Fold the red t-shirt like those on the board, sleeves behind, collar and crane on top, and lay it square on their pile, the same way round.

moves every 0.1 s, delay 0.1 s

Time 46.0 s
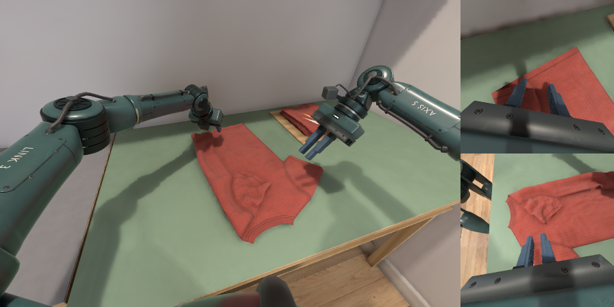C539 R546579345442579482461492592015e602549284 L483598413516583554596500472042e433541321 E511539

L523461490e508476500
L521461489e506480499
L518467490e507482499
L510481495
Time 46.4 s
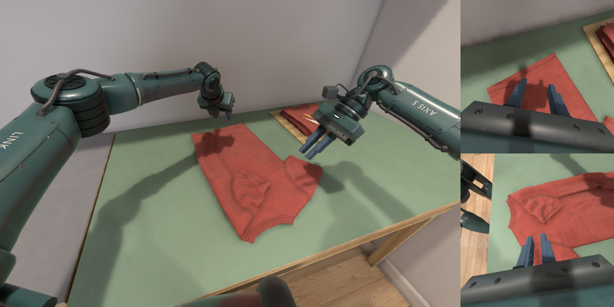C539 R546579345442579482461492592015e602549284 L493581409516582554596500472042e436531321 E511539

L503494499
R500499501 L500500500500500500500
hold
R500500500
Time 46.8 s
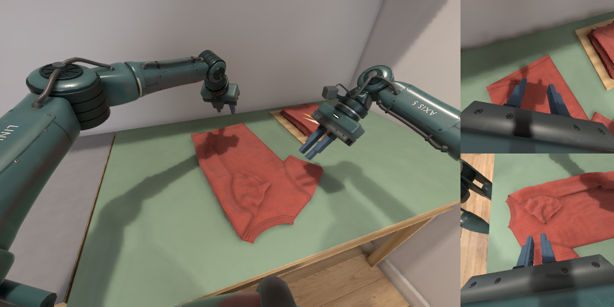C539 R546579345442579482461492592015e602549284 L495578408516583554596500472042e436530321 E511539

hold
B502497501
B504492503
B508485505
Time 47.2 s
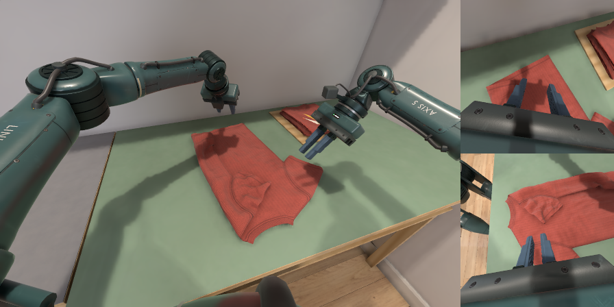C539 R546579345442579482461492592015e602549284 L495578408516582554596500472042e436530321 E511539

B511480506
B514475507
B516471509
B518469510
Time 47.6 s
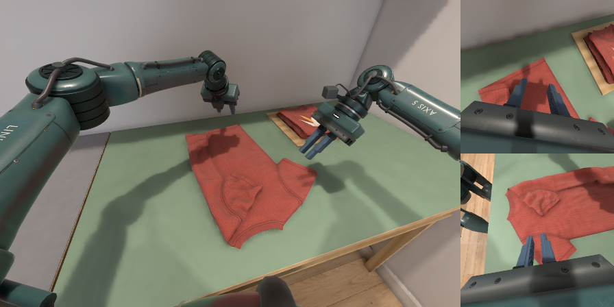C539 R546579345442579482461492592015e602549284 L495578408516582554596500472042e436530321 E511539

B519467510
B519465511
B520465511
B519466511
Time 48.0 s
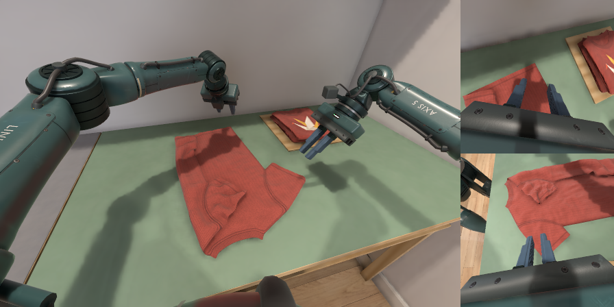C539 R546579345442579482461492592015e601549284 L494578408516582554596500472042e436530321 E511539

B518468510
B516471509
B514475508
B512479506
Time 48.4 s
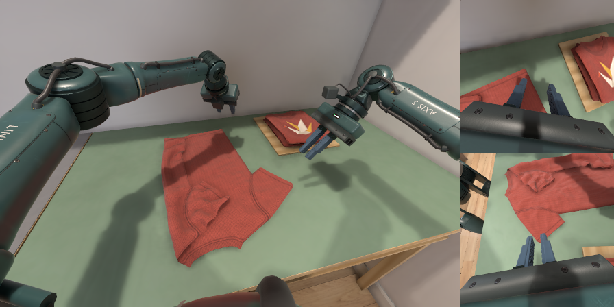C539 R546579345442579482461492592015e601549284 L494578408516582554596500472042e436530321 E511539

B509484505
B506490503
hold
hold
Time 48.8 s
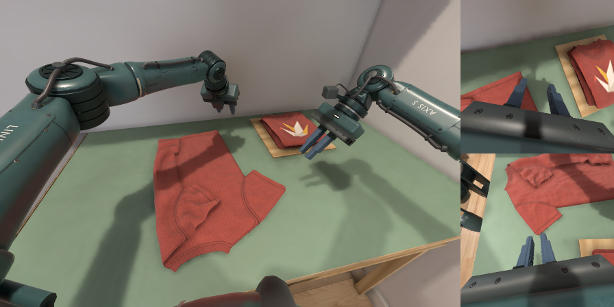C539 R546579345442579482461492592015e601549284 L494578408516583554596500472042e436530321 E511539

hold
hold
hold
hold
R495505499499500500527 L495505503501497500494
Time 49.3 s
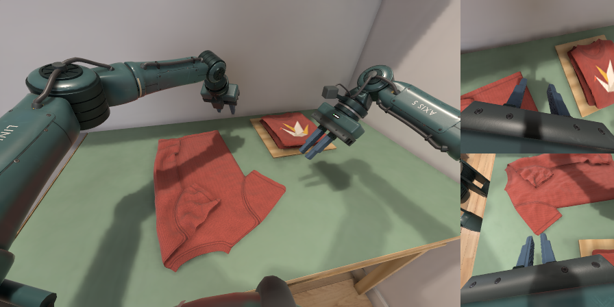C539 R546579345442579482461492592015e602549284 L495578408516582554596500472042e436530321 E511539

R490510499 L491511507502495500500
R486514498499501501500 L488515509502493500500
R485515498498501501500 L486517510502491500500
R485517498 L486518511503491500500
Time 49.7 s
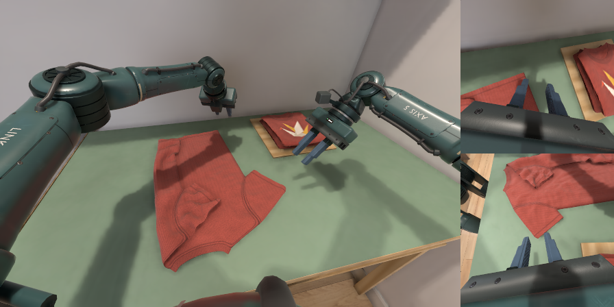C539 R541584344441579481462494592038e600552285 L490583411511581557598501480036e436533321 E511539

R485518498498501501500 L486519511503490500500
R486519498498501501500 L487520510504489500500
R487520498498501501500 L488520508504489500500
R488520498498501501500 L488520508504489499500
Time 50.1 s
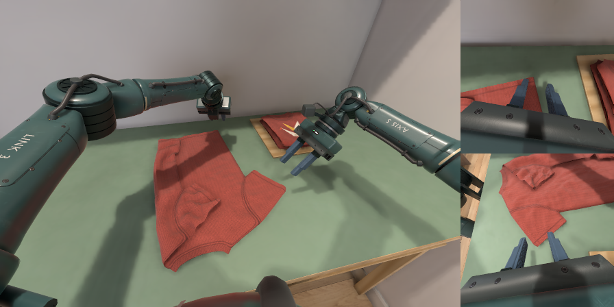C539 R535592344440577479462496593042e598556286 L484592415502578563600501496036e438537322 E511539

R490519498497501501500 L489519507504489499500
R492518499 L492519505503489500500e512507500
R494517499498500500500 L494517505503490500500
R496515499 L495515503502492500500
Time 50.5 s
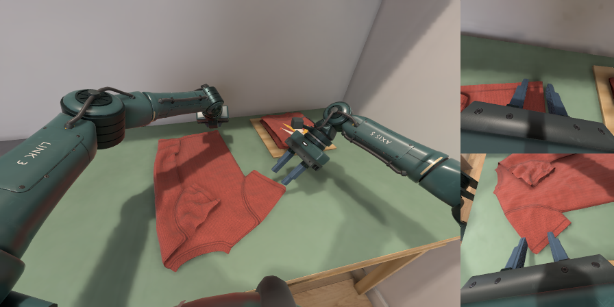C539 R531600343439576477463499593042e595560286 L480600418492575566599500512036e442541322 E511539

R496514499499501501500 L496515502501495500500
R498512500 L498512501501498500500
R500510500500500500500 L500510500
R500506500 L500505500
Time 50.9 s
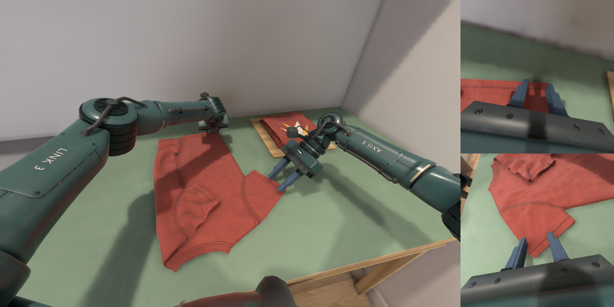C539 R530606343438575476464500593042e594563286 L479606419488573567598500519036e444545322 E511539

hold
hold
R500501500 L499502501
R499503499 L498504502
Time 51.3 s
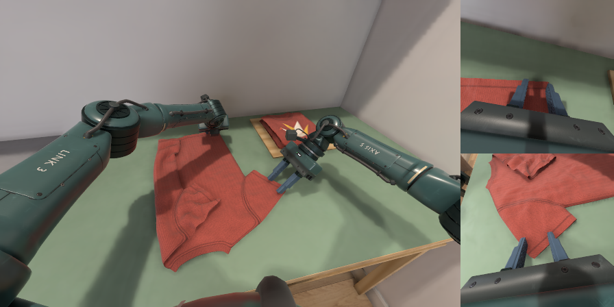C539 R529607343438575476464500593042e594563286 L479607419488573567598500519036e445546322 E511539

R498505499 L498505502
R498504500 L498504502
R499503500
hold
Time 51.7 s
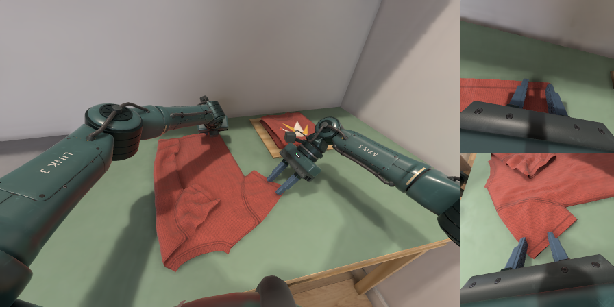C539 R529608343438575477464499593042e593564286 L478608420488573567598500519036e445547322 E511539

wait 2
R499503500499500500490 L498502500500500500490
R498503500499500500490 L497502500500500500490
R497503500500500499490 L497502500500500500490
L498502500
R498503499
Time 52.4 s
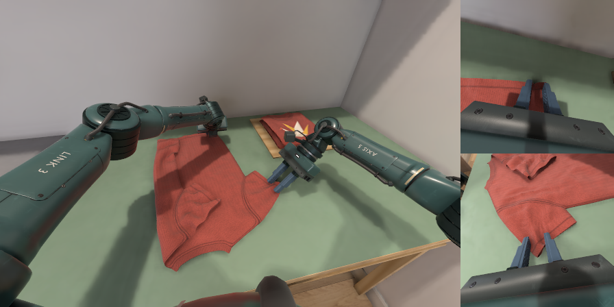C539 R528608343438575477464500593028e593564287 L477608420487573567598500519022e444547322 E511539

L499502500
hold
hold
L499502500499499500503
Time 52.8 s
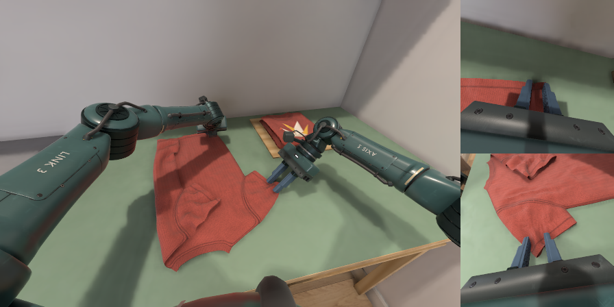C539 R528608343438575477464500593028e593564286 L477608420488573568598500518022e444547322 E511539

R499503500499500500490 L498502500499499500490
R498503500499500500490 L498502500
R498503499500500500490 L498502499
R498503499500500500495 L498502499
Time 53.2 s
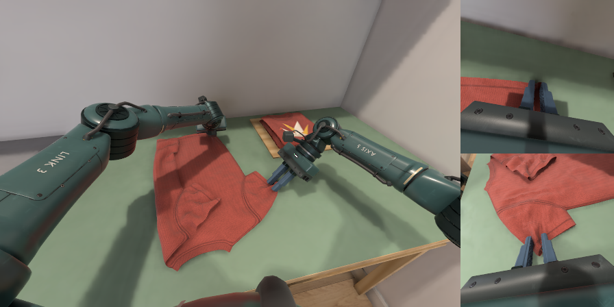C539 R528608343438575477464499593017e593564286 L476608419487573567598500519012e443546322 E511539

L497502500
hold
hold
hold
R498503499500499499493 L498502500500500500494
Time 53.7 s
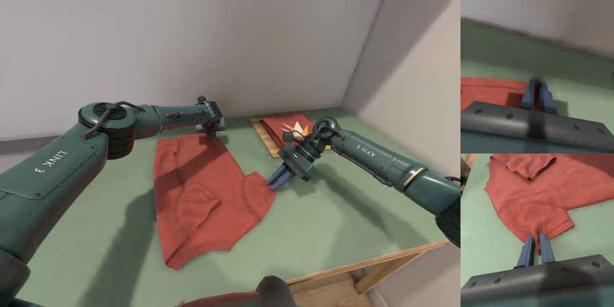C539 R527608343438575477464499593013e593564287 L476608419487573567598500519012e443546322 E511539

R497503499500499499493 L497502499500500500494
R497503500 L497502499500500500495
L497502500
R498503500
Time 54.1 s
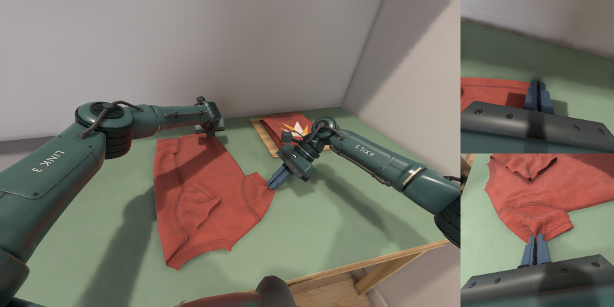C539 R526608343438575477464499593004e592564287 L475608419487573567598500519004e441546322 E511539

hold
hold
hold
hold
R498498499501500498500 L499500500499500499500
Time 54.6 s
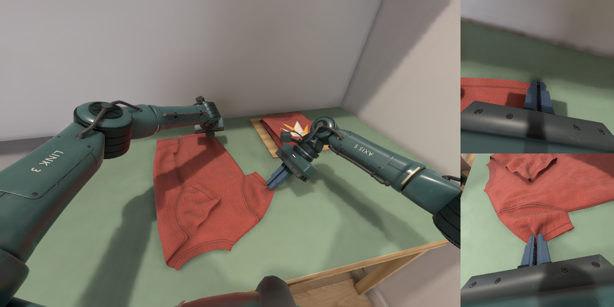C539 R526608343438575477464499593004e592564287 L474608419487573567598500519004e441546322 E511539

R496493498502501497500 L498498499499500498500
R494488498503501496500 L497496499500500497500
R493486497503501496500 L497494499500500496500
R491485497503500496500 L497493499500499495500
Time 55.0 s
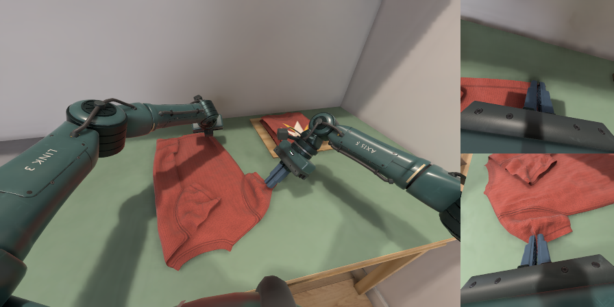C539 R524603341442579480465498594004e594561287 L473606419490574567598495519004e438545322 E511539

R490485496504500496500 L497493499499499495500
R489486496504501495500 L496493499499500495500
R489485496504501495500 L495493499500500495500
R487485495504500495500 L495494498500499495500
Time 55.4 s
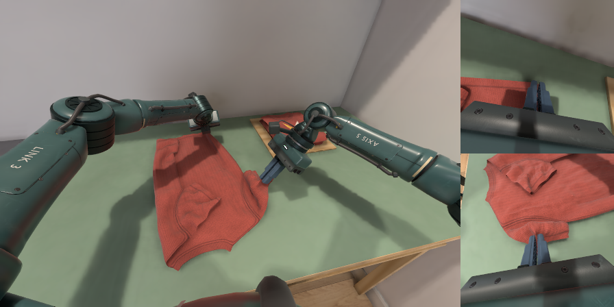C539 R519597339448584486465494594004e594557288 L472603418496575566597488520004e433543321 E511539

R486485494504500495500 L495494498500499495500
R485485494505501494500 L495493498500500495500
R484485494505501494500 L494493498499500494500
R483485494505501494500e496493502 L494493498499500494500e488494497
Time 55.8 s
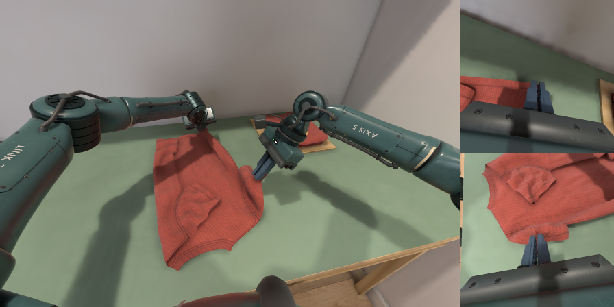C539 R513590337456589493466491593004e592551290 L469600417501575566596480521004e427541320 E511539

R483486494505501494500e492483506 L493493498500499494500
R482487493505500494500 L493494498500499494500
R481488493505500494500 L492495497500499494500
R481492492505501494500 L492496497500500494500
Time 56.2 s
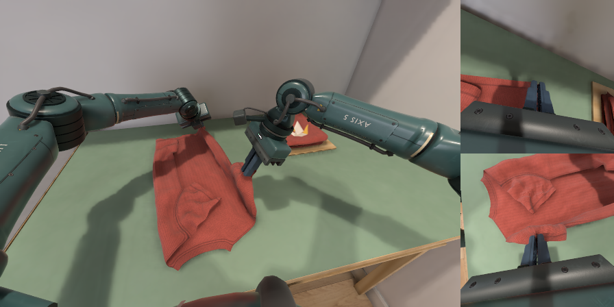C539 R505585334464593500465486593004e588544293 L466598416507575566593472522004e421540319 E511539

R480496492505501494500 L492498497499500494500
R480502492505501494500 L492501498499499494500
R481506493505501494500 L492503498500499494500
R482508493505501494500 L493504497500500495500
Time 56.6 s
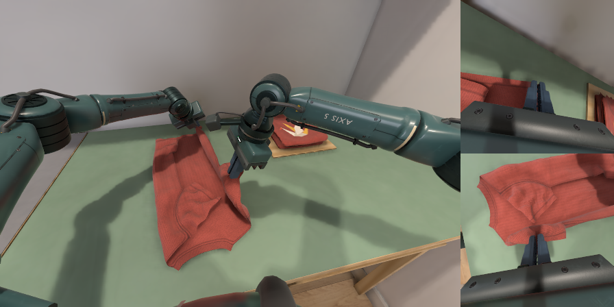C539 R497585330473596508466482592004e581540296 L463597415513574566590463523004e415541317 E511539

R482509493505501494500 L493504497499500495500
R483510493505500494500 L494504498499499494500
R484511493505500495500 L494505498500499494500
R485511494505501495500 L494505498500500494500
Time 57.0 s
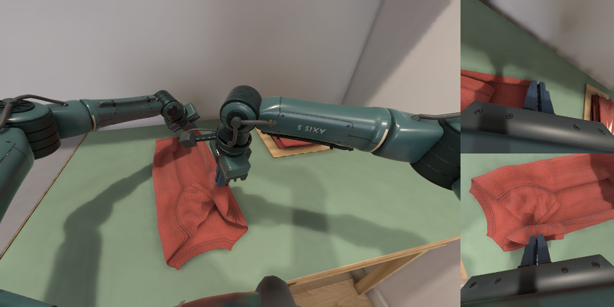C539 R489589327482597516465478591004e572538298 L460599414519573565587456524004e411542315 E511539

R486511494504501494500 L495505498500500495500
R487512494504501494500 L495505499500499495500
R488512495504501495500 L495505499500499495500
R489511496504500496500 L496505498499500495500
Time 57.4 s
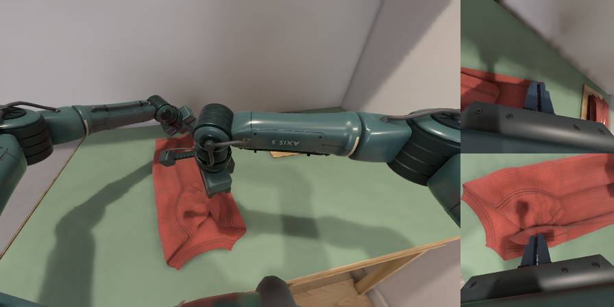C539 R483595325490597523464475590004e563538299 L457602413524572565583450525004e408545313 E511539

R490512496504500495500 L497505498499500495500
R491512496504501495500 L496505499500499496500
R492511497504501496500 L497505499500500496500
R494511497503500497500 L498504499500500496500
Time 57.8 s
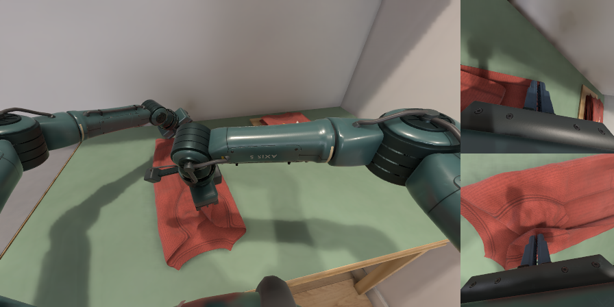C539 R480600323497596529463472589004e556538300 L456604413529570565579444525004e406547312 E511539

R495510498503500497500 L498504500500500497500
R497506499
hold
hold
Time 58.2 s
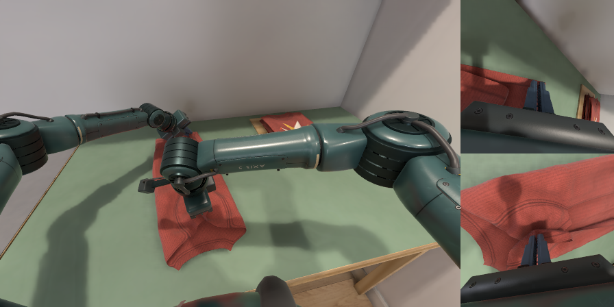C539 R478603323500595531462471588004e553539300 L456605412531570565578442525004e405548312 E511539

L500500500
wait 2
R497500498 L499500499
R494499497 L497500499
R492499497 L496500498500499499500
R491500497 L496501498
